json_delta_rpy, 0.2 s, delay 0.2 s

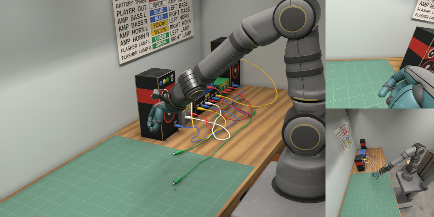R 498 28 195, 34 38 -86, 72 -69 -2, 10, tips 14 23 90, 14 56 92, 6 36 62. Base. Camera -139 882 664, 53 -77 -35, -84 -54 -7

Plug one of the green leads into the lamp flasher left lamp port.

{"arm": {"position": {"x": -1.1, "y": -6.4, "z": -3.0}, "rotation": {"roll": -0.3, "pitch": 0.5, "yaw": 0.2}}}
